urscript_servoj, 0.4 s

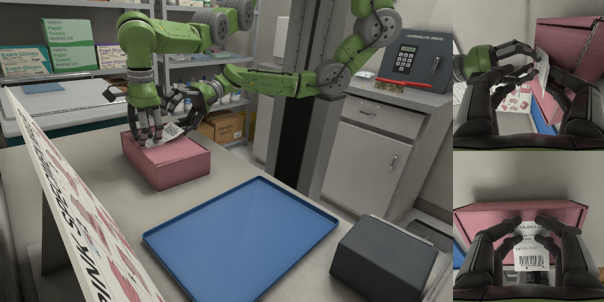R joints -21 38 27 31 141 118 -106, 614 14 965, 0 0 -100, -3 -100 0, 20, tips 19 -18 146, 18 18 146, -18 18 147, -18 -18 147. L joints -45 -33 54 71 96 63 -122, 530 6 1003, 95 10 -30, -30 -3 -95, 54, tips 18 39 144, 18 -31 147, -18 -31 146, -18 38 146. Torso joints 808. Base. Camera 884 654 1279, -58 -67 -46, -77 63 5
servoj([-0.3735, 0.6578, 0.4720, 0.5378, 2.4538, 2.0564, -1.8586]) # right
rq_move(215) # right
set_thumb([0.019, -0.018, 0.146]) # right
set_index([0.018, 0.018, 0.146]) # right
set_middle([-0.018, 0.018, 0.147]) # right
set_ring([-0.018, -0.018, 0.147]) # right
servoj([-0.7927, -0.5830, 0.9399, 1.2356, 1.6766, 1.1065, -2.1377]) # left
rq_move(146) # left
set_thumb([0.018, 0.039, 0.144]) # left
set_index([0.018, -0.031, 0.147]) # left
set_middle([-0.018, -0.031, 0.146]) # left
set_ring([-0.018, 0.038, 0.146]) # left
set_torso([0.808])
set_base([0.000, 0.000, 0.0000])

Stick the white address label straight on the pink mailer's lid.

servoj([-0.3694, 0.7016, 0.4036, 0.5053, 2.4836, 2.0077, -1.8371]) # right
rq_move(212) # right
set_thumb([0.018, -0.019, 0.148]) # right
set_index([0.018, 0.017, 0.148]) # right
set_middle([-0.018, 0.024, 0.149]) # right
set_ring([-0.018, -0.022, 0.149]) # right
servoj([-0.8898, -0.4456, 0.9298, 1.1096, 1.4967, 1.4667, -2.1414]) # left
rq_move(226) # left
set_thumb([0.018, 0.019, 0.143]) # left
set_index([0.018, -0.004, 0.138]) # left
set_middle([-0.018, -0.004, 0.138]) # left
set_ring([-0.018, 0.010, 0.140]) # left
set_torso([0.807])
set_base([0.000, 0.000, 0.0002])
